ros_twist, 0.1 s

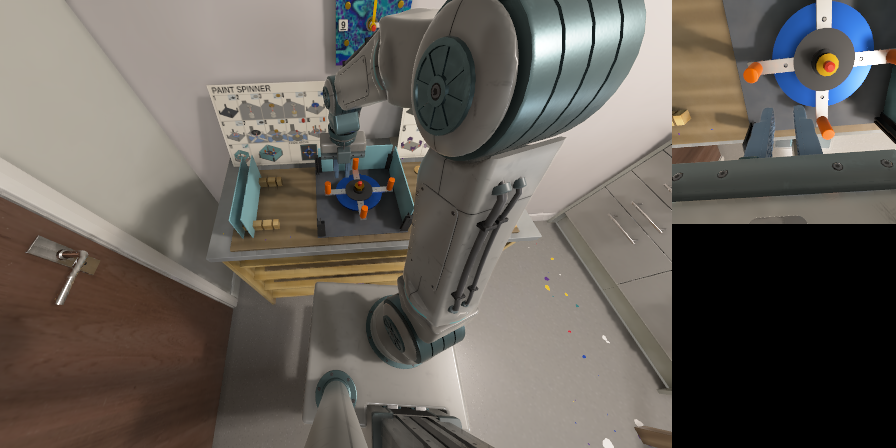R 449 160 182, 0 0 -100, 12 -99 0, 19. Base. Camera -9 154 660, 51 3 -86, 5 -100 0

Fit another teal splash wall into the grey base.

twist: {linear: {x: -0.054, y: 0.225, z: 0.001}, angular: {x: 0.00, y: 0.00, z: 0.00}}
gripper: {position: 0.019}
cmd_vel: {linear: {x: 0.000, y: 0.000}, angular: {z: 0.00}}
